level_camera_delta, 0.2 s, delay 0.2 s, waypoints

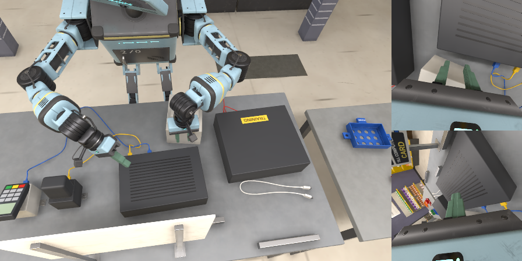R -203 832 365, 66 70 -26, -65 71 27, 0. L -6 886 501, 1 100 -3, -98 0 -18, 34. Base. Camera 1012, 4 85 52, 100 -5 0

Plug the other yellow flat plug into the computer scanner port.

R500500500500500500500 L507546501501500500500 B500500500
